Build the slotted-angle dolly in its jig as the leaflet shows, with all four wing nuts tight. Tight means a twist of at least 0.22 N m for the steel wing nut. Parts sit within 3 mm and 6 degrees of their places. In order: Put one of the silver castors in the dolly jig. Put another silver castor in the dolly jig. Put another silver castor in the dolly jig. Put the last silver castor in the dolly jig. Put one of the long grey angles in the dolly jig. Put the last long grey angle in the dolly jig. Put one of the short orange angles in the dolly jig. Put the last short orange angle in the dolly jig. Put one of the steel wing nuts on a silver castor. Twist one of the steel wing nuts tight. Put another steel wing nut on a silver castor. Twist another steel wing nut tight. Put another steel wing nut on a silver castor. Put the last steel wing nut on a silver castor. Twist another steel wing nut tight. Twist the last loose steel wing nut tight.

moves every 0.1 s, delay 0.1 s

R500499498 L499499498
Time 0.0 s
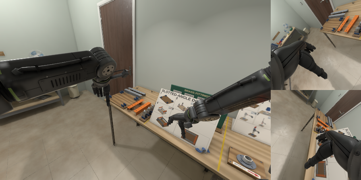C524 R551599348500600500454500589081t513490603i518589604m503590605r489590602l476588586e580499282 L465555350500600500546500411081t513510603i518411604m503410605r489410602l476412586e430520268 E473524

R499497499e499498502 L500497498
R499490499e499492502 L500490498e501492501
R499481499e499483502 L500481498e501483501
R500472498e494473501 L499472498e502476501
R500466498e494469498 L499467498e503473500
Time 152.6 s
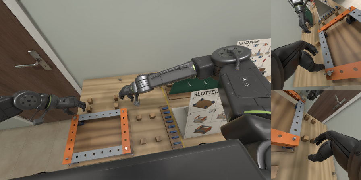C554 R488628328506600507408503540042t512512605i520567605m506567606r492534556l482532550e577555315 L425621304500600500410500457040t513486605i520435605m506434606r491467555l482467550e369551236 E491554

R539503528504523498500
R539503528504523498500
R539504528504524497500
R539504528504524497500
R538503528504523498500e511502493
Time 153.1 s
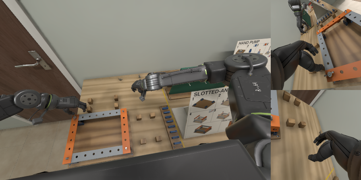C554 R505629340512599509427503568042t512512605i520567605m506567606r492534556l482532550e587558310 L425621303501600500408501460040t513487605i520435605m506434606r491467555l482467550e369550236 E491554

R538503528504523498500
R538503528504523498500
R537504527504523498500
R536504526504523498500
R533506524504523498500
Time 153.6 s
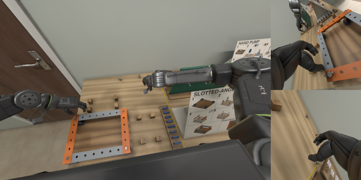C554 R521631352517598509455500589042t512512605i520567605m506567606r492534556l482532550e592559307 L425621303501600500408501460040t513487605i520435605m506434606r491467555l482467550e369550236 E491554

R530508522503523498500e495506502
R522507516503517498500e495502503
R513504509502510498500e495501503
hold
hold
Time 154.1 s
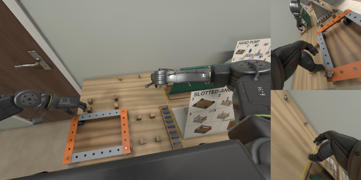C554 R533634361522597507481497598042t512512605i520567605m506567606r492534556l482532550e592561307 L425621303501600500408501460040t513487605i520435605m506434606r491467555l482467550e369550236 E491554

hold
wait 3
R501500499 L500500498
hold
hold
L501499499
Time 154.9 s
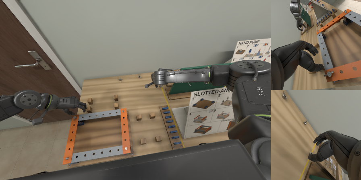C554 R533634361523597507482497598042t512512605i520567605m506567606r492534556l482532550e591561307 L425621303501600500408501460040t513487605i520435605m506434606r491467555l482467550e369550236 E491554

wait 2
Re498497502
R500499499e495484506
Re488474511
R500499499e483463514
Re478461514 Le501502501
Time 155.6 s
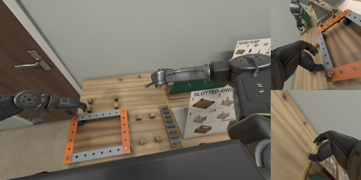C554 R533634361523597507482497598042t512512605i520567605m506567606r492534556l482532550e590557309 L425621303501600500408501460040t513487605i520435605m506434606r491467555l482467550e369550236 E491554

Re473458514
Re470460513 Le499499503
Re467461511
Re472471508
hold
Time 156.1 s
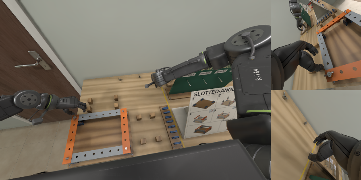C554 R533634361523597507482497598042t512512605i520567605m506567606r492534556l482532550e579541314 L425621303501600500408501460040t513487605i520435605m506434606r491467555l482467550e369550236 E491554

hold
hold
hold
R516511511501506500500e510520499
R530523522502513499500e518538497
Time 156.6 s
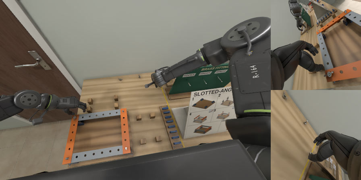C554 R533634361523597507482497598042t512512605i520567605m506567606r492534556l482532550e575536315 L425621303501600500408501460040t513487605i520435605m506434606r491467555l482467550e369550236 E491554

R539534528503518499500e518550496 Le500499502
R537536526503518499500e511551496
R529530519503515499500e506543496
R521522513502511499500e505534495
R512512507502507499500
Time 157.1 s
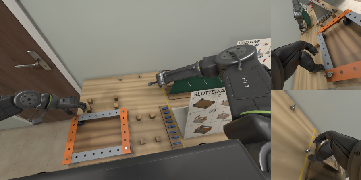C555 R546647371526597504505494600043t512512605i520567605m506567606r492534556l482532550e580553314 L425621303501600500408501460040t513487605i520435605m506434606r491467555l482467550e369550236 E491554

R507506502
R503502500
hold
hold
hold
hold
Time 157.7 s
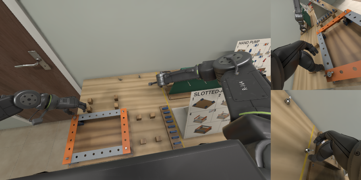C554 R548649373527596504509493599043t512512605i520567605m506567606r492534556l482532550e581559313 L425621303501600500408501460040t513487605i520435605m506434606r491467555l482467550e369550236 E491554

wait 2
R500506499e499509499
R500513498e500517497
R500518498
R501517498
R500512498
hold
